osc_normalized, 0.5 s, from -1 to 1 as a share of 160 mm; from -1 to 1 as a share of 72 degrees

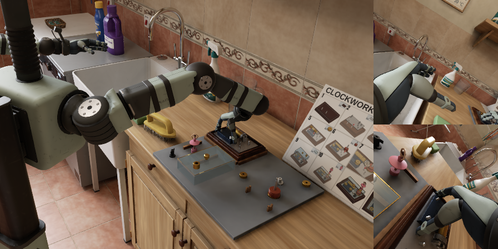R 539 -385 57, -3 1 -100, 46 89 -1, 81, tips 13 -10 103, 20 89 104, 6 89 105, -9 34 55. L 534 201 271, 19 -97 -15, -98 -19 0, 81, tips 13 10 103, 18 -89 104, 3 -89 105, -11 -90 102. Base. Camera -514 -808 761, 75 42 -51, 50 -86 3

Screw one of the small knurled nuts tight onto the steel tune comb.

[0.004, 0.000, 0.184, 0.000, 0.000, 0.000, -1.00, 0.000, 0.000, 0.000, 0.000, 0.000, 0.000, 0.000, 0.000, 0.000, 0.000, 0.000, 0.000, 0.000, 0.000, 0.000, 0.000, 0.000, 0.000, -1.00, 0.000, 0.000, 0.000, 0.000, 0.000, 0.000, 0.000, 0.000, 0.000, 0.000, 0.000, 0.000, 0.000, 0.000, 0.000]
